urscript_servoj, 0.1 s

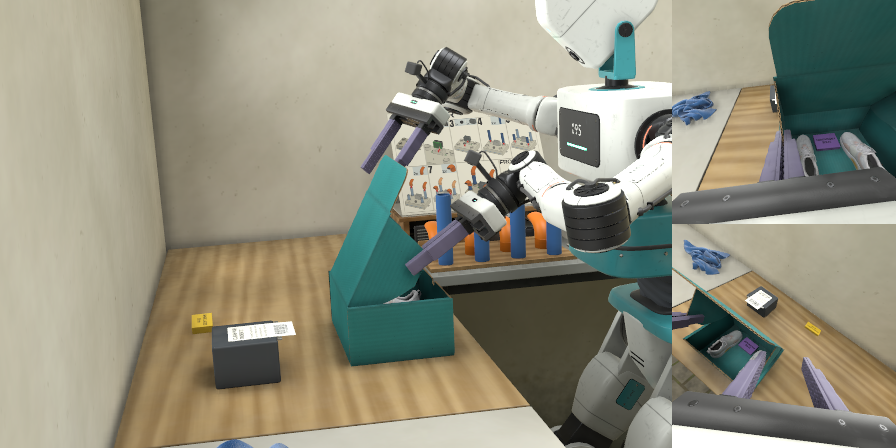R joints 106 49 -79 122 -103 80 42, 506 -132 296, 63 21 -75, 48 -86 16, 66. L joints 76 42 -84 138 -157 98 91, 497 142 168, 83 3 -56, 5 -100 2, 2. Torso joints 304. Base. Camera 774 1655 568, -9 -97 -20, -99 11 -7
servoj([1.8538, 0.8595, -1.3792, 2.1249, -1.7906, 1.4039, 0.7400]) # right
rq_move(124) # right
servoj([1.3201, 0.7366, -1.4746, 2.4001, -2.7362, 1.7112, 1.5813]) # left
rq_move(250) # left
set_torso([0.304])
set_base([0.000, 0.000, 0.0000])

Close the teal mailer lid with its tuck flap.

servoj([1.8682, 0.8980, -1.3691, 2.0516, -1.7096, 1.3488, 0.4740]) # right
servoj([1.3202, 0.7369, -1.4724, 2.3985, -2.7317, 1.7099, 1.5825]) # left
rq_move(255) # left
set_base([0.000, 0.000, -0.0001])
